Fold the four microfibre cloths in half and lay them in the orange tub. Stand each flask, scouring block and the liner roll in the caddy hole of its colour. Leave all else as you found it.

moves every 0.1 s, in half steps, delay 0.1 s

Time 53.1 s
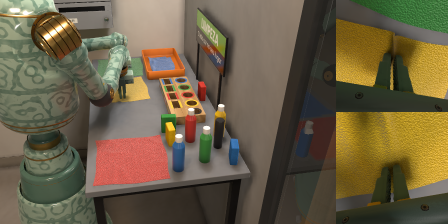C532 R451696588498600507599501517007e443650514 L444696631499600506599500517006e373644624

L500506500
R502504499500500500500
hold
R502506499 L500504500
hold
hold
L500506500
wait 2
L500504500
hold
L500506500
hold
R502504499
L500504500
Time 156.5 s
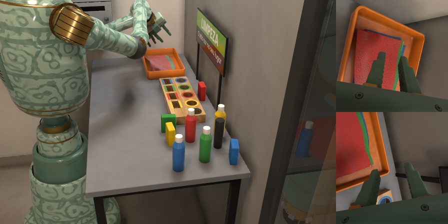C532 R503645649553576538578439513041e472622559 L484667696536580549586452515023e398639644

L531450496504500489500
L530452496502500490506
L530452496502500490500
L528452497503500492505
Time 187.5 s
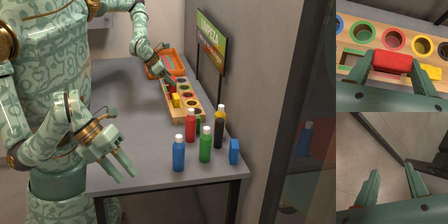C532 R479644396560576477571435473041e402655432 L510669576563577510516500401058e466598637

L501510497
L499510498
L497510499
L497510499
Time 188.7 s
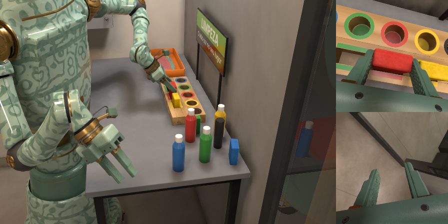C532 R479644396560576477571435473041e402655432 L510676576563577510516500401058e468602635

L498512501
L500510500
L500510500
L500510500
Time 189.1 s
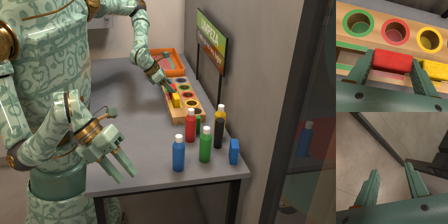C532 R479644396560576477571435473041e402655432 L510679576563577510516500401058e468603634

L500510500
L500510500
L500500500
L498498501
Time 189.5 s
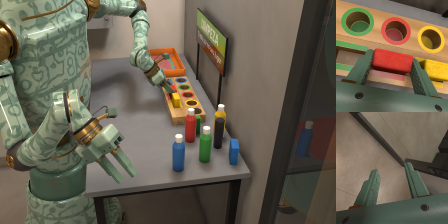C532 R479644396560576477571435473041e402655432 L510680576564576510516500401058e469604633

hold
hold
hold
L500500500
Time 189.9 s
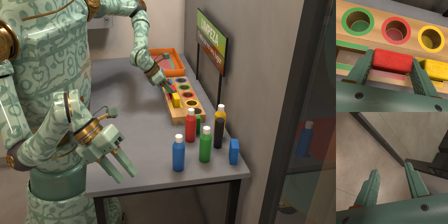C532 R479644396560576477571435473041e402655432 L510680576563577510516500401058e469604634

L500500500500500500507
hold
hold
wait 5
L498484501
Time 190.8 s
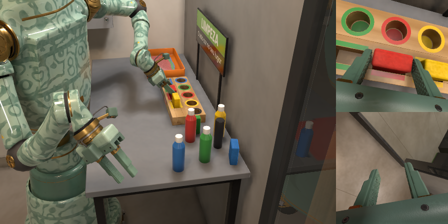C532 R479644396560576477571435473041e402655432 L510680576563577510516500401065e469604634

L497468499
L496454500
L494446496
L492450488501502502500
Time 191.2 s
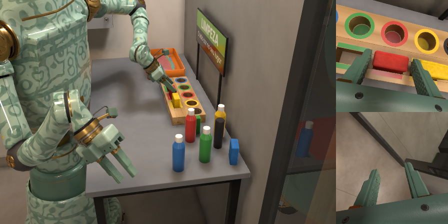C532 R479644396560576477571435473041e402655432 L510674576563577510516500401065e468601635

L489458474501508502497
L488466453501512502500
L489474429500512504500
L491478411500512504500
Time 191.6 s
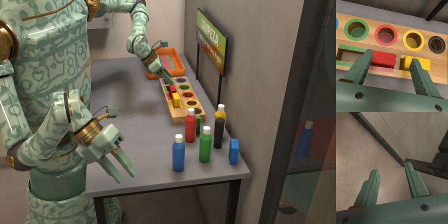C532 R479644396560576477571435473041e402655432 L507664570563577507511501401062e469600634

L496482402499514503496
L503488403499514503500e558532424
L508492409500514504500
L514496415499514503500
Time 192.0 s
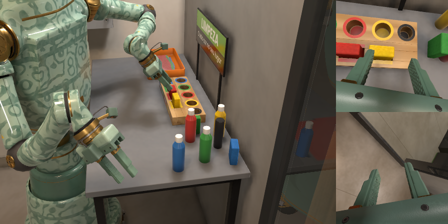C532 R479644396560576477571435473041e402655432 L507661549561579501501501400058e481608620

L517498422499514503500
L521500425499514503500
L521500425501514502500
L522500422501514502500
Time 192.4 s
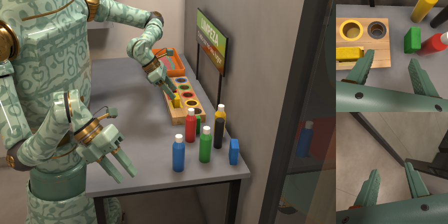C532 R479644396560576477571435473041e402655432 L511661531559581495490501401058e489612605

L522502422499514503500
L519502430498514501500
L516502438498512501500
L511500454498508501500
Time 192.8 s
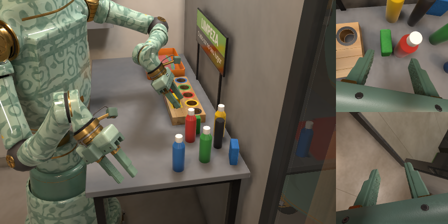C532 R479644396560576477571435473041e402655432 L516661515557582489480501402058e494614592

L507500470500506500500
L504500485
hold
hold
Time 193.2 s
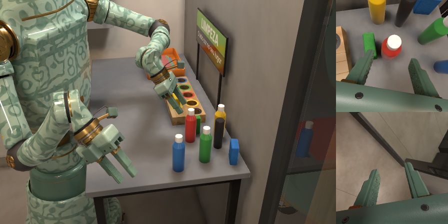C532 R479644396560576477571435473041e402655432 L517662507556582487475501403058e495614586

hold
hold
hold
L501500502
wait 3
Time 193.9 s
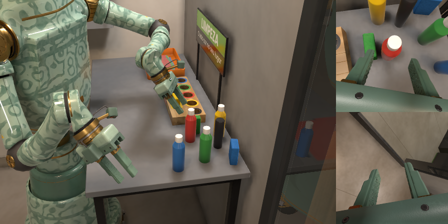C532 R479644396560576477571435473041e402655432 L518662507556582487475501403058e495614586

L502504499
L504508500
L508514498
L513520498498502501500
L516524496
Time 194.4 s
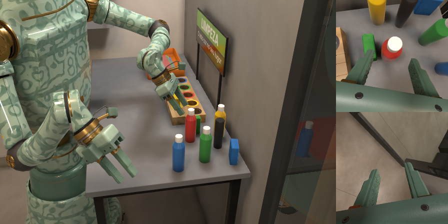C532 R479644396560576477571435473041e402655432 L519664507556582487475501403058e495615586

L518526496
L518528496
L518528496
L516524496
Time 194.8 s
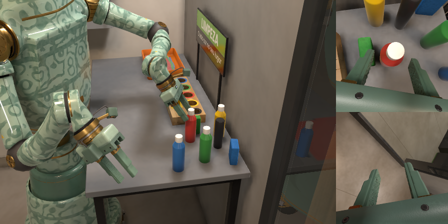C532 R479644396560576477571435473041e402655432 L523670506555582486475500403058e494617586

L514520497
L511516499
L508510498497500499500
hold
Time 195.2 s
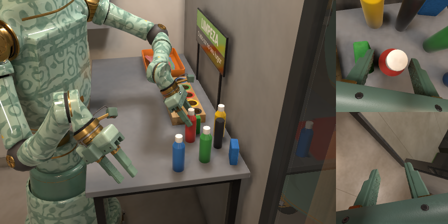C532 R479644396560576477571435473041e402655432 L526675505555582486475500403058e493619585

hold
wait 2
L500500500500500500496
hold
hold
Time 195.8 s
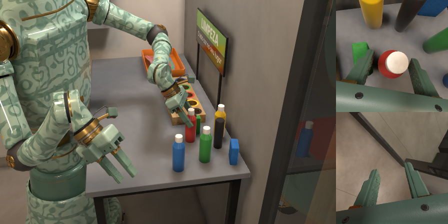C532 R479644396560576477571435473041e402655432 L527675505555582485474499403058e493619585

L498498501500500500496
hold
L500498500500500500496
hold
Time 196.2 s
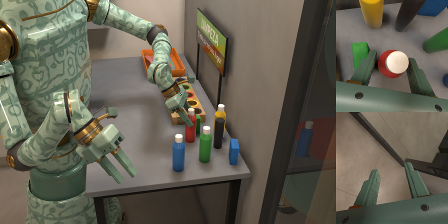C532 R479644396560576477571435473041e402655432 L527675505555582485474499403050e493619585

L500500500500500500496
hold
L498500501500500500496
hold
L498498501500500500496
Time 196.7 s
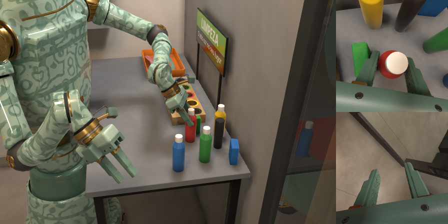C532 R479644396560576477571435473041e402655432 L527675505555582485474499403041e493619585

L498498501500500500505
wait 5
L500498500
hold
hold
L500482500
L500466500
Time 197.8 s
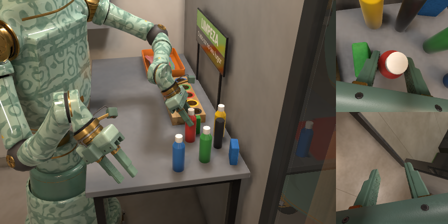C532 R479644396560576477571435473041e402655432 L527675505555582485474499403040e493619585

L498450501
L498438501
L500432500502498499500
L498436501
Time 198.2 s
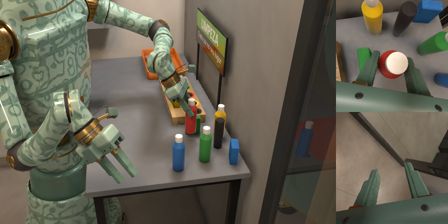C532 R479644396560576477571435473041e402655432 L527663505555582485475500403040e495614586

L497452504500498500500
L500466513500494500500
L500478536500490500500
L498484559500488500500
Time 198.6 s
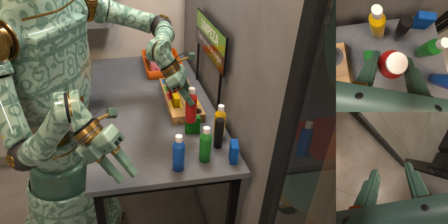C532 R479644396560576477571435473041e402655432 L527654507556582487478500402040e497609586

L497488580500488500500
L497490589500488500500
L498494586500488500500
L501496582502488499500
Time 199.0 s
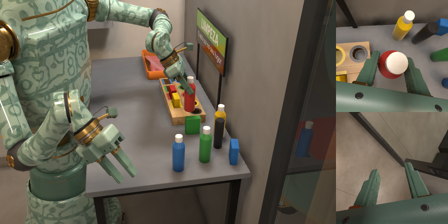C532 R479644396560576477571435473041e402655432 L526651525557582492487500401040e494606599

L502498580503488501500
L503502577501488502500
L504502576500490500500
L503502574500490500500
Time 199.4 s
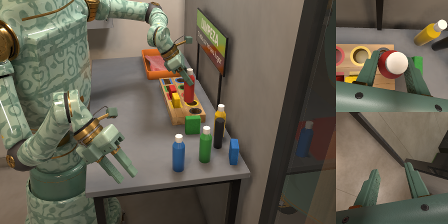C532 R479644396560576477571435473041e402655432 L527651542557582498496500400040e488603614

L503502574500488500500
L505504573500490500500
L506506571502490499500
L503508570502490499500
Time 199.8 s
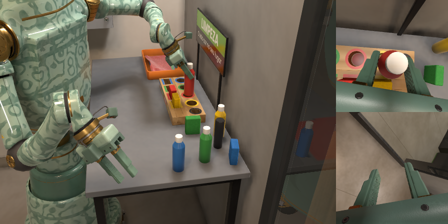C532 R479644396560576477571435473041e402655432 L528652559557582502503500400040e479599626

L502512566500490500500
L501516560500490500500
L499524552500492500500
L499532543
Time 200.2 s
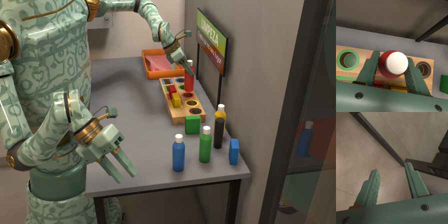C532 R479644396560576477571435473041e402655432 L529656572557582506511500401040e471596634

L499530530500498500500
L498522519
L498510510502498499500
hold
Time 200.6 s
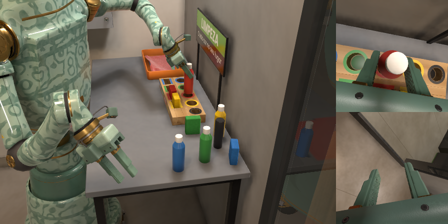C532 R479644396560576477571435473041e402655432 L529662579557582507513500401040e468595636

hold
hold
L497502499498500501500
L497508499
L496510502
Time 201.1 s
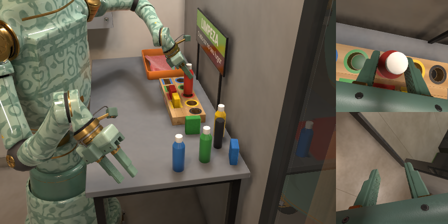C532 R479644396560576477571435473041e402655432 L528663579557582508513500401040e468595636

L498510501
L500508500
L499508498
L497510499
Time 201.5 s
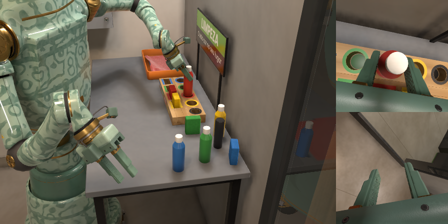C532 R479644396560576477571435473041e402655432 L528665579557582508513500401040e468596636

L498510501
L498510501
L500510500
L500508500
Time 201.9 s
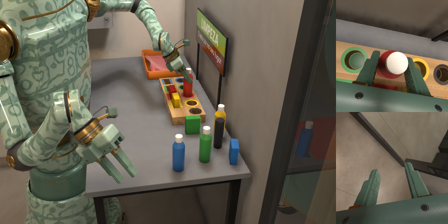C532 R479644396560576477571435473041e402655432 L528668579557582508513500401040e468597636

L498508501
L498510501
L498510501
L499510498
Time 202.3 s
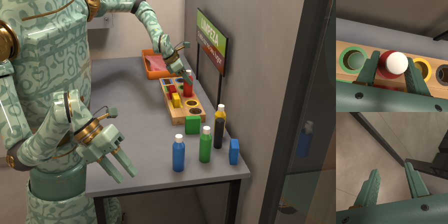C532 R479644396560576477571435473041e402655432 L528670579557582508513500401040e468598635

L499508498
L499508498
L498510501
L498510501
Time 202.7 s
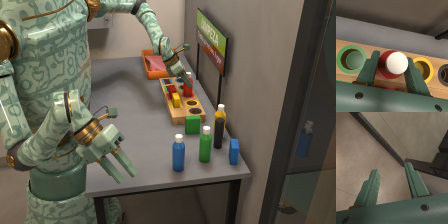C532 R479644396560576477571435473041e402655432 L528673578557582507513500401040e469599635

L500508500
L500498500
hold
hold
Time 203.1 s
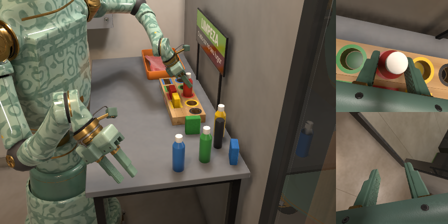C532 R479644396560576477571435473041e402655432 L528673578557582507513500401040e469599635

hold
L498498501
hold
L500500500500500500515
hold
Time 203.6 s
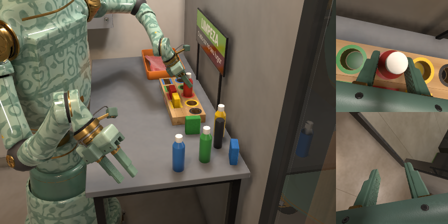C532 R479644396560576477571435473041e402655432 L528673579557582507513500401040e469599635

hold
L498498501
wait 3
L500500500
hold
hold
L491486500
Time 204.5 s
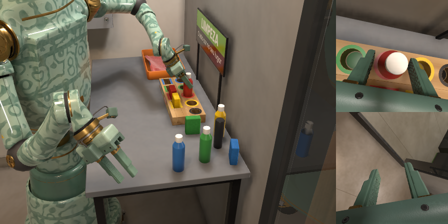C532 R479644396560576477571435473041e402655432 L528673579557582507513500401055e469599635

L480472501
L470456499
L463446498
L462442495
